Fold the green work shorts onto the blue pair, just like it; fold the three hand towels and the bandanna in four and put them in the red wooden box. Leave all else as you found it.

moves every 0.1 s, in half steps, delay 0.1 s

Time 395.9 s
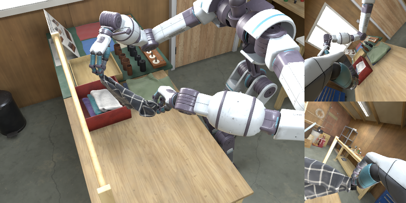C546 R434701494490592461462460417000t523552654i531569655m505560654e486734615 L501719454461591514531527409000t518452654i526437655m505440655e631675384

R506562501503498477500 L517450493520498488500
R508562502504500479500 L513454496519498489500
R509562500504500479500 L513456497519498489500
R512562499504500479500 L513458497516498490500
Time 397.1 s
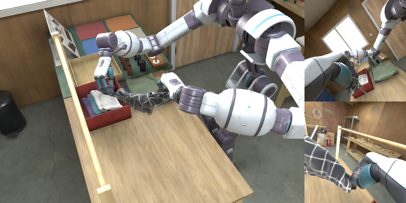C546 R441730494521592467452480414000t523552653i531569655m505560654e494745615 L508698454475588539539547420000t518452654i526437655m505440655e636673384

L500500500
hold
hold
hold
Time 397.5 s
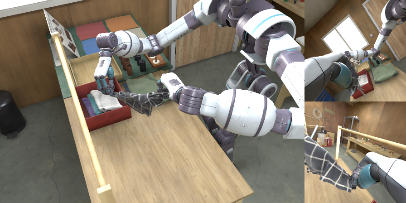C546 R441730494521592467452480414000t523552653i531569655m505560654e494745615 L508698454475588540539547421000t518452654i526437655m505440655e636673384

hold
hold
hold
hold
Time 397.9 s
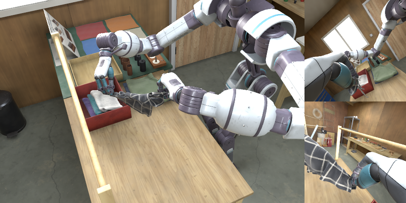C546 R441730494521592467452480414000t523552653i531569655m505560654e494745615 L508698454475588540539547421000t518452654i526437655m505440655e636673384

hold
hold
hold
hold
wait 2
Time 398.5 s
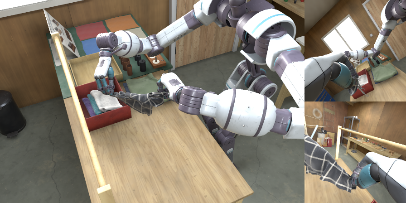C546 R441730494521592467452480414000t523552653i531569655m505560654e494745615 L508698454475588540539547421000t518452654i526437655m505440655e636673384

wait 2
R503504499499498497500t501523490i498484493m501494496 L497498501500498500500
R505508498500498496500t500507496i499496497m501506499 L496496500
R506514496499498493500t499486499i500511499m501515500 L493492501502498501500
R506516496500500491500t499480500i500516500m500520500 L490490502502498501500
